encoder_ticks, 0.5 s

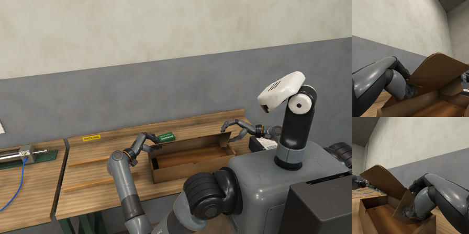R joints 6 35 -11 126 87 -38 -4, 527 -56 1016, 12 85 -51, 70 29 65, 37, tips 16 17 124, 26 71 125, 6 71 124, -15 73 121. L joints 3 32 23 107 115 -65 -25, 540 269 1038, 20 -90 -40, -68 16 -71, 3, tips 16 -25 123, 23 -44 123, 6 -45 123, -12 -46 120. Torso joints 630. Base. Camera -367 383 1688, 85 -19 -50, -24 -97 -5
2116,2452,1928,3477,3033,1615,1999,37,16,17,124,26,71,125,6,71,124,-15,73,121,2084,2409,2315,3267,3361,1305,1768,3,16,-25,123,23,-44,123,6,-45,123,-12,-46,120,630,0,0,2048

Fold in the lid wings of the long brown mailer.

2123,2449,1922,3471,3027,1617,2003,36,17,19,124,26,69,125,6,70,125,-15,74,121,2087,2410,2314,3260,3360,1302,1766,0,18,-57,111,22,-29,114,6,-35,116,-12,-41,117,630,0,0,2048
